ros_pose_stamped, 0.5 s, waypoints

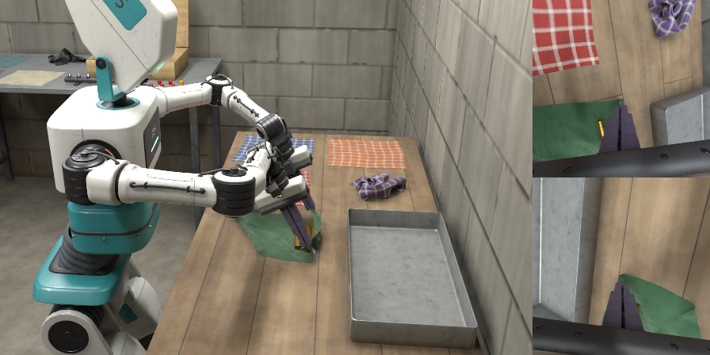R 522 -8 55, 44 -4 -90, -89 9 -44, 2. L 543 200 55, 44 -4 -90, 89 -8 44, 2. Base. Camera 432 -1441 876, -1 91 -41, 100 1 0
right_pose: {position: {x: 0.5221, y: -0.0075, z: 0.0551}, orientation: {x: -0.654, y: 0.721, z: -0.167, w: 0.154}}
right_gripper: {position: 0.0020}
left_pose: {position: {x: 0.5432, y: 0.2005, z: 0.0554}, orientation: {x: 0.720, y: 0.656, z: 0.152, w: 0.168}}
left_gripper: {position: 0.0020}
base: {forward: 0.0000, left: 0.0000, turn_left: 0.000}

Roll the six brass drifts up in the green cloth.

right_pose: {position: {x: 0.5035, y: -0.0060, z: 0.0597}, orientation: {x: -0.650, y: 0.717, z: -0.185, w: 0.170}}
right_gripper: {position: 0.0031}
left_pose: {position: {x: 0.5240, y: 0.2027, z: 0.0590}, orientation: {x: 0.716, y: 0.652, z: 0.168, w: 0.184}}
left_gripper: {position: 0.0029}
base: {forward: -0.0004, left: 0.0000, turn_left: 0.000}
